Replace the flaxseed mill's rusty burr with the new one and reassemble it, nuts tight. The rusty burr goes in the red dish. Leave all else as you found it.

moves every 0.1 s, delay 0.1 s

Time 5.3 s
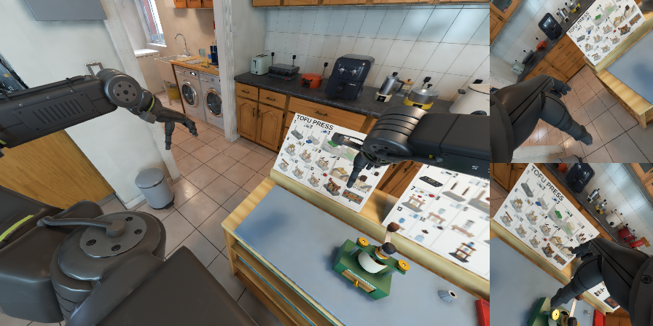C542 R574581328500600500565500576081t513490603i518589604m503590605r489590602l476588586e595520242 L451574359501600500435500424081t513510603i518411604m503411605r489410602l476412586e391537281 E540542

B500517500
B500510500
hold
hold
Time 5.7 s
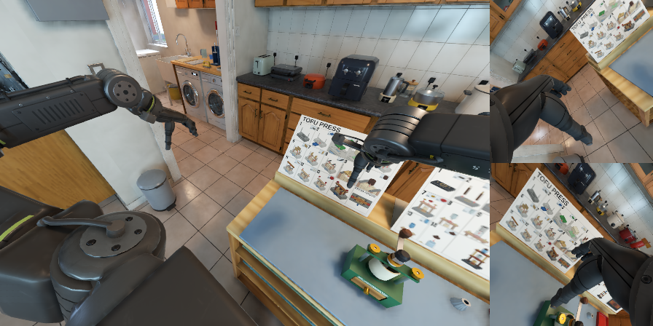C542 R574581328500600500565500576081t513490603i518589604m503590605r489590602l476588586e594520243 L451574359500600500435500424081t513510603i518411604m503411605r489410602l476412586e390537282 E540542

hold
hold
hold
hold
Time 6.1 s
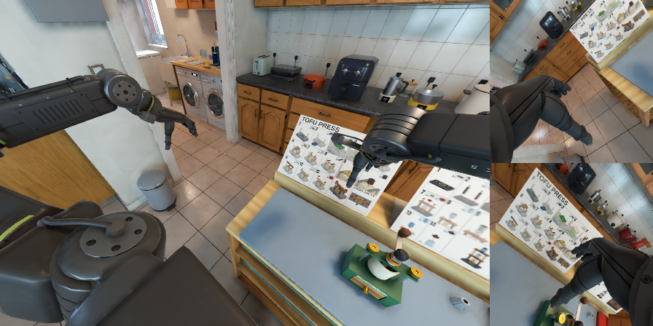C542 R574581329500600500565500576081t513490603i518589604m503590605r489590602l476588586e593520244 L450574359500600500435500424081t513510603i518411604m503411605r489410602l476412586e389537283 E540542

E489502
E465508
E432515
E398523
